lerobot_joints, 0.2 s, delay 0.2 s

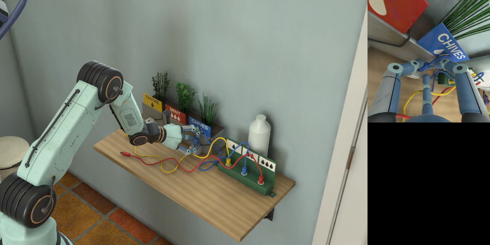R joints -29 47 104 -138 45 -133, 631 231 70, 88 -3 -47, 15 -93 34, 31, tips 0 -21 147, 16 10 146, -29 10 149. Torso joints 292. Base. Camera -115 -1028 1290, 38 69 -62, 87 -49 0
{"j1.pos": -28.5, "j2.pos": 47.4, "j3.pos": 103.8, "j4.pos": -137.9, "j5.pos": 45.0, "j6.pos": -132.8, "grip.pos": 22, "thumb_x.pos": 0.0, "thumb_y.pos": -20.8, "thumb_z.pos": 146.7, "index_x.pos": 16.1, "index_y.pos": 10.2, "index_z.pos": 145.8, "middle_x.pos": -29.3, "middle_y.pos": 10.0, "middle_z.pos": 148.9, "t1.pos": 292.2, "forward.pos": 0.0, "left.pos": 0.0, "turn_left.pos": 0.0}

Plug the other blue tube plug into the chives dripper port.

{"j1.pos": -27.4, "j2.pos": 43.2, "j3.pos": 98.9, "j4.pos": -118.0, "j5.pos": 28.4, "j6.pos": -158.5, "grip.pos": 20, "thumb_x.pos": 0.0, "thumb_y.pos": -20.8, "thumb_z.pos": 147.0, "index_x.pos": 21.3, "index_y.pos": 11.0, "index_z.pos": 147.9, "middle_x.pos": -18.4, "middle_y.pos": 10.1, "middle_z.pos": 146.9, "t1.pos": 292.2, "forward.pos": -0.1, "left.pos": -0.1, "turn_left.pos": 0.0}
